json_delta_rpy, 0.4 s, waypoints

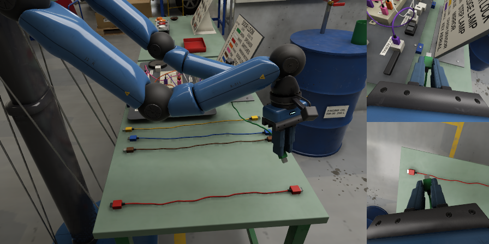R 651 -319 192, 7 -17 -98, -93 -38 0, 18. L 604 168 115, -8 82 -57, 100 10 0, 18. Base. Camera 391 -820 634, 2 83 -56, 100 -5 -4

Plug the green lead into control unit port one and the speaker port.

{"right": {"position": {"x": -0.6, "y": 0.1, "z": 60.8}, "grip": 0.00}, "left": {"position": {"x": 0.2, "y": -0.2, "z": 60.8}, "grip": 0.00}, "base": {"forward": 0.0, "left": -0.1, "turn_left": 0.0}}
